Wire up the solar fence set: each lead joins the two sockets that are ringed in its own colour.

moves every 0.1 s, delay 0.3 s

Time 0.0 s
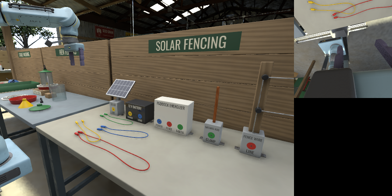C515 R410508435500600500582500443072e340468396

hold
B500497500
B500491500
B500482500
B500472500
B500462500
B500455500
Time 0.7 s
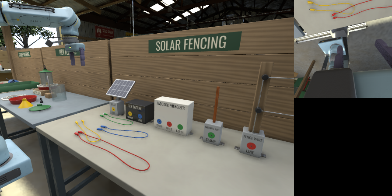C515 R412508434500600500582500443072e341468395

B500449500
B500443500
B500438500
B500436500
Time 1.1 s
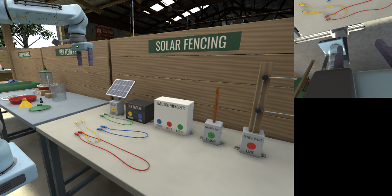C515 R426508425500600500582500443072e353468387

B500434500
B500434499
B500435499
B500436500
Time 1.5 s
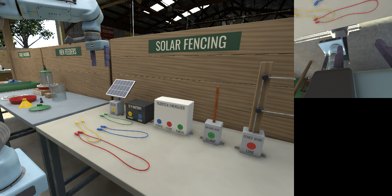C515 R449508409500600500582500443072e375468372

B500439500
B500445500
B500451500
B500459500
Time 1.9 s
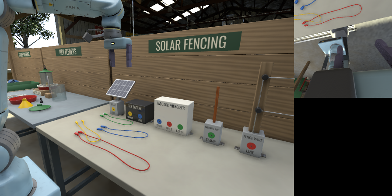C515 R472508393500600501582500443072e399468356

B500466500
B500474500
B500483500
hold
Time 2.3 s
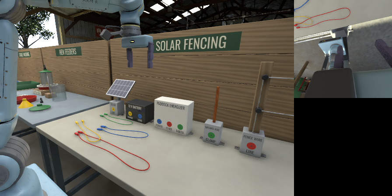C515 R489508381500600501582500443072e417468343

hold
hold
hold
hold
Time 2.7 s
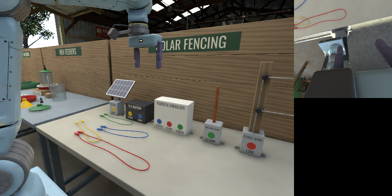C515 R494508377500600501582500443072e424468338

hold
R494507512501496499460
R487515524502493499460
R481520534503490498460
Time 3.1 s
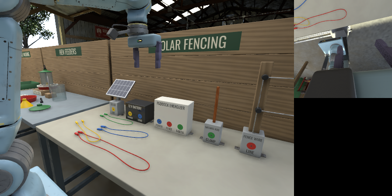C515 R494508378500600500582500443072e423468339

R479523539503488498460
R478525542503487498500
R479525542504487498500
R478525541504487499500
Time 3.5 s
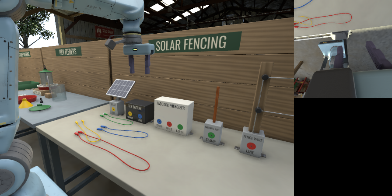C515 R488515389502600504589500454045e421468339

R477525541504487499500
R478525542504488499500
R477525542505487499500
R478524541505487499500
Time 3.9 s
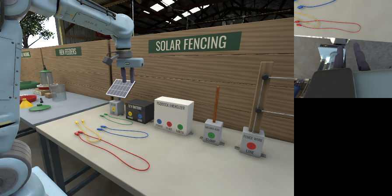C515 R478526407503600509596500472025e421468342

R477525542504487500500
R478525542504488500500
R478525542505488500500
R477525541505487500500
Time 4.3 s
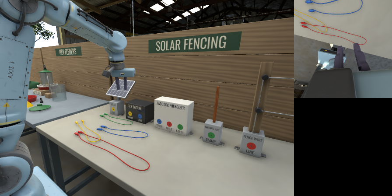C515 R467537425502599516600500491025e424469348

R476525542504487500500
R477525542504487500500
R478525542505487501500
R478525542505487501500
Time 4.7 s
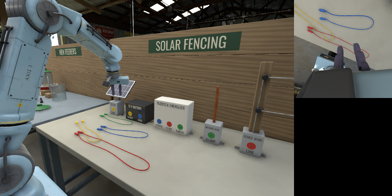C515 R457548443497598522599500510025e429473358

R477525542504487501500
R477525541504487501500
R477526541504487502500
R477526542504488502500
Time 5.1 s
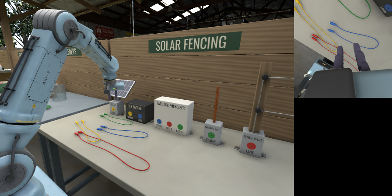C515 R447559461491596527595500530025e434479372

R477525542504488502500
R478524541504487502500
R478525541504487502500
R478526541504487502500
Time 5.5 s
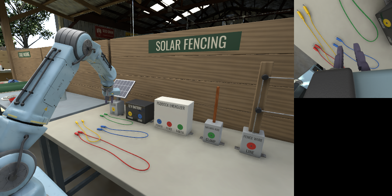C515 R436570479483594529588501548025e438489387

R478525540504488502500
R480527537504488502500
R480531534503488503500
R485530524502492502500
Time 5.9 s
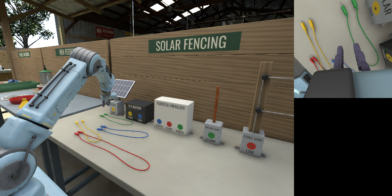C515 R425581496475592530577500564025e440504403

R491525514
R496513506
R500505502
hold
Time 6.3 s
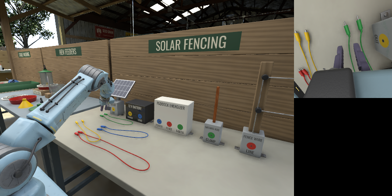C515 R417593509468590529567500574025e438522416

hold
R495506506502499503500
R490513512504498505500
R489520515505498505500
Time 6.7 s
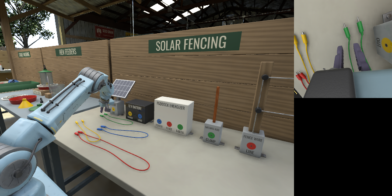C515 R416595510468590529567500574025e438524418

R490521513505498504500
R494520507503499503500
R498517502
R500509500
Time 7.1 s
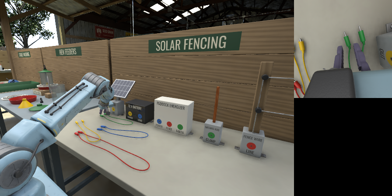C515 R412601515461586533565500576025e439531420

hold
hold
R500502500499500500476
hold
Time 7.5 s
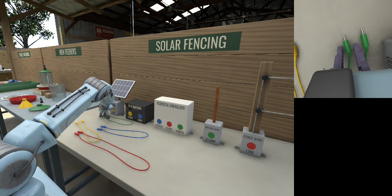C515 R411607516459585535564500576024e439536422

R500502500500500500500
hold
hold
hold
R501494497499501500500
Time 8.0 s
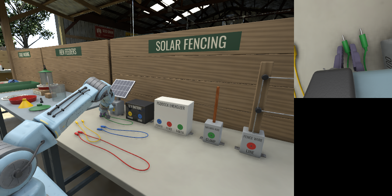C515 R412607516460585535565499576012e439536422

R504480494499502500500
R512468488500505500500
R522465479500508500500
R530469471500509500500
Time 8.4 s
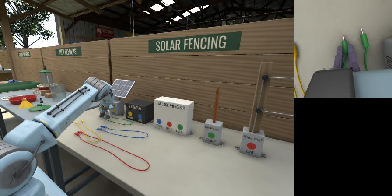C515 R412606515460585534565500576011e439535422

R534476465500510500500
R535483463500510500500
R537488462499510500500
R538492462499509500500
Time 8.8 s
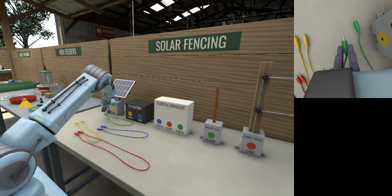C515 R421593507464585539573500569011e445519412

R538494462500509500500
R539495461500510500500
R538496461500510500500
R538497461500510500500
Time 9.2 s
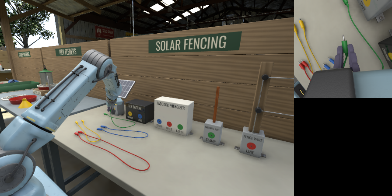C515 R437587491470585543582500557011e453506397

R538498461500510500500
R538499462500509500500
R538499462500509500500
R539499461499510500500
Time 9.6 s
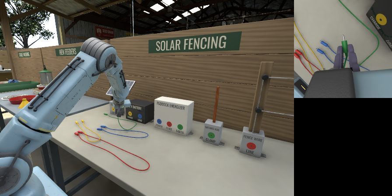C515 R454585474477585548590500544011e460497382

R539499461499510500500
R538500462500510500500
R538500461500510500500
R538500461500510500500
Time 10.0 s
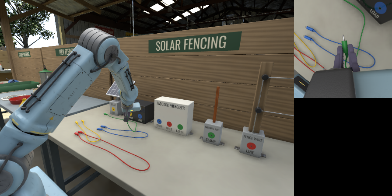C515 R471585458484585551595500530011e466493368

R539500461500510500500
R538500461500510500500
R538500461500510500500
R538500461500509500500
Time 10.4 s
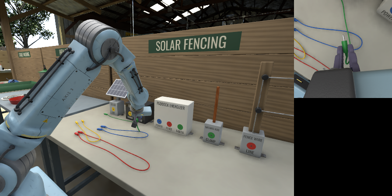C515 R488585441492585552599500515011e470491355

R539500461500509500500
R538500462500510500500
R539500460499510500500
R539500460499510500500
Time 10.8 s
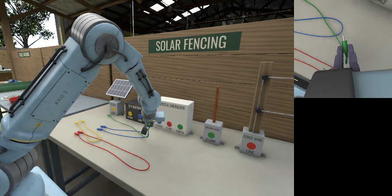C515 R505585424500585553600500500011e473491342

R538500461500510500500
R538500460500510500500
R539499461500510500500
R540500464500510500500
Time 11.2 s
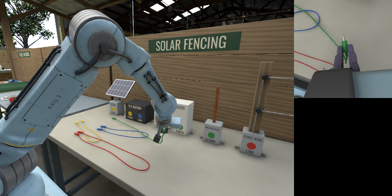C515 R523584408508585552599500486011e476492333

R543502468500510500500
R543507486500510500500
R541513511500510499500
R537516531500510499500
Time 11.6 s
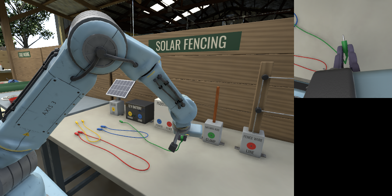C515 R540584391515585551596500471011e479495325

R533517540499510500500
R531516542499510500500
R530516544500510499500
R526514538500508499500
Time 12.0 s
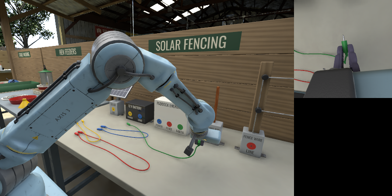C515 R558589393523585548590500457011e487504332

R521511531500505499500
R513507520
R505503509
hold
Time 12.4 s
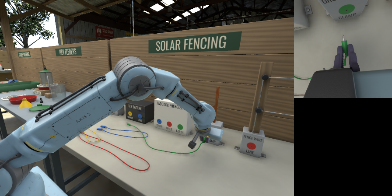C515 R571596410529585544583500445011e493516351

hold
hold
R501500500
R504499500
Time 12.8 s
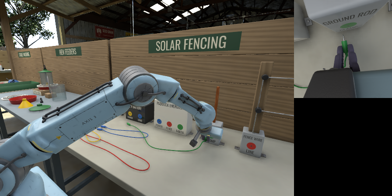C515 R574597416530585543582500443011e495520356

R505499500
R505499500
R506498500
R506498500
R506498500
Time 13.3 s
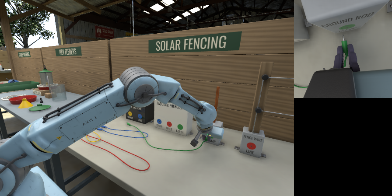C515 R575597416530585544582500443011e495521356

R505498500
R505499501
R504500502
R503500504
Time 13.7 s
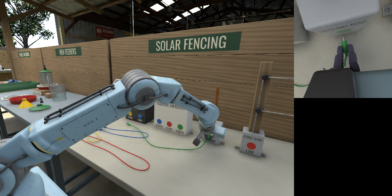C515 R578596416530585544582500443011e496523357

R503499505
R504500505
R505500505
R504500505
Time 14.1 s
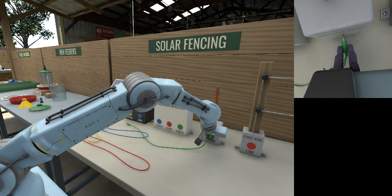C515 R579596417530585544582500443011e497525358

R505500505
R506501506
R507501507
R506501507
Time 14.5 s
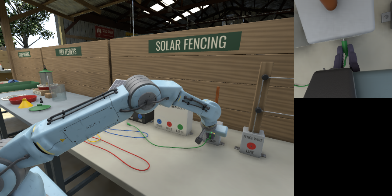C515 R580596418530585543583500444011e497527360

R507501508
R509501510
hold
R502502501500500499500
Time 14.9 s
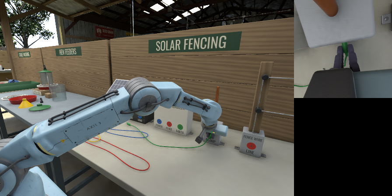C515 R581596419529585543582500443011e498529361

R501501501501500498500
hold
hold
hold
